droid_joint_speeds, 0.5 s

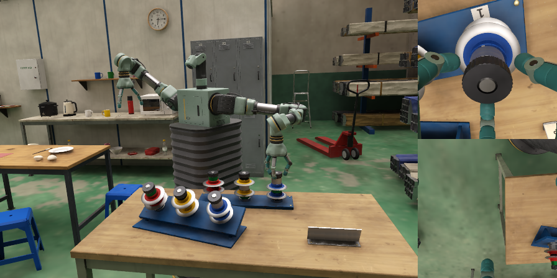R joints -28 134 56 111 -85 111 107, 373 -256 462, 0 0 -100, 0 100 0, 142, tips 0 -82 147, 71 41 147, -71 41 147. L joints 103 128 -105 120 -134 109 99, 120 585 150, 0 0 -100, -78 63 0, 64, tips 0 40 146, 34 -20 147, -34 -20 147. Torso joints 440. Base. Camera 1341 1415 647, -68 -70 -21, -71 70 -5

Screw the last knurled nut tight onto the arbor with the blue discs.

[0.00, 0.00, 0.00, 0.00, 0.00, 0.00, 0.00, 0.00, 0.000, 0.000, 0.000, 0.000, 0.000, 0.000, 0.000, 0.000, 0.000, 0.26, 0.05, -0.06, 0.00, -0.24, 0.30, 1.02, 0.67, 0.000, -0.021, 0.000, -0.020, 0.012, 0.000, 0.020, 0.012, 0.000, 0.001, 0.000, 0.000, 0.000]
